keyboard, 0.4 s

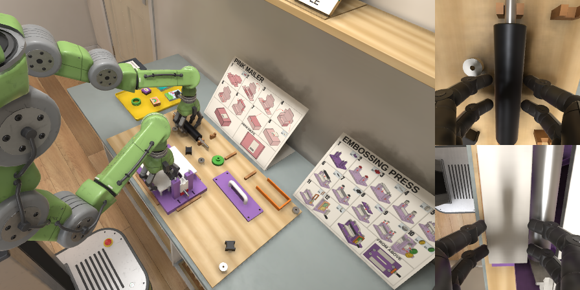R -124 809 552, -1 100 1, 78 0 63, 49, tips 18 -33 146, 18 33 146, -18 32 146, -18 -33 146. L -52 853 867, -1 100 0, 78 1 63, 38, tips 19 27 146, 18 -27 146, -18 -27 146, -18 26 145. Base. Camera 895, 7 74 67, 100 -9 0

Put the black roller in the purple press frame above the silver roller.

R> x15 L> f1 z5 thumb 0 10 3 index 0 -17 5 middle 0 -17 5 ring 0 16 5
